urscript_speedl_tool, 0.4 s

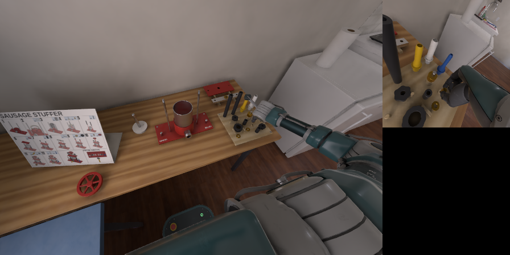R 362 632 478, -10 99 13, 81 0 58, 0, tips 15 36 123, 16 59 125, 6 44 66, -10 41 58, -22 41 53. Base. Camera 699, 0 83 56, 100 0 0

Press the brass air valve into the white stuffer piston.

speedl(in_tool([0.087, -0.245, -0.052, 0.10, 0.00, -0.64]), a=5)
rq_move(255)
set_thumb([0.000, 0.000, 0.000])
set_index([0.000, 0.000, 0.000])
set_middle([0.000, 0.003, -0.005])
set_ring([0.000, 0.000, 0.000])
set_little([0.000, 0.000, -0.003])
set_base([0.000, 0.000, 0.000])
